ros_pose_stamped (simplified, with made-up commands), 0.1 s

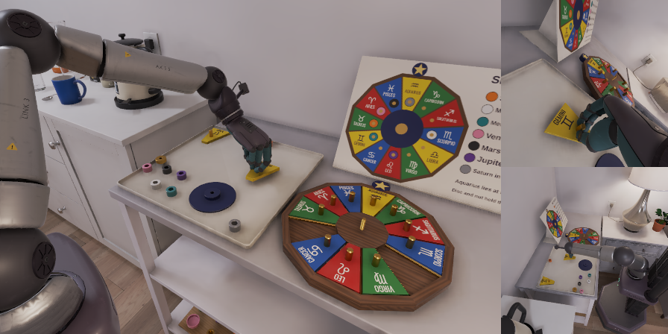R 579 45 41, 0 0 -100, 27 -96 0, 4, tips 15 37 124, 24 58 125, 7 53 125, -9 41 61, -21 40 55. Base. Camera 133 -420 462, 56 62 -55, 73 -69 -3
pose: {position: {x: 0.5794, y: 0.0454, z: 0.0415}, orientation: {x: -0.991, y: -0.135, z: 0.002, w: 0.002}}
gripper: {position: 0.0039}
thumb: {thumb_x: 0.0152, thumb_y: 0.0367, thumb_z: 0.1243}
index: {index_x: 0.0239, index_y: 0.0582, index_z: 0.1254}
middle: {middle_x: 0.0065, middle_y: 0.0530, middle_z: 0.1250}
ring: {ring_x: -0.0094, ring_y: 0.0409, ring_z: 0.0613}
little: {little_x: -0.0209, little_y: 0.0400, little_z: 0.0554}
base: {forward: 0.0000, left: 0.0000, turn_left: 0.000}

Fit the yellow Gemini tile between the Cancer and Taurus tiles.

pose: {position: {x: 0.5757, y: 0.0300, z: 0.0817}, orientation: {x: -0.980, y: -0.200, z: -0.003, w: 0.001}}
gripper: {position: 0.0000}
thumb: {thumb_x: 0.0157, thumb_y: 0.0415, thumb_z: 0.1229}
index: {index_x: 0.0229, index_y: 0.0552, index_z: 0.1243}
middle: {middle_x: 0.0065, middle_y: 0.0516, middle_z: 0.1244}
ring: {ring_x: -0.0104, ring_y: 0.0419, ring_z: 0.0603}
little: {little_x: -0.0209, little_y: 0.0400, little_z: 0.0544}
base: {forward: 0.0000, left: 0.0001, turn_left: 0.000}
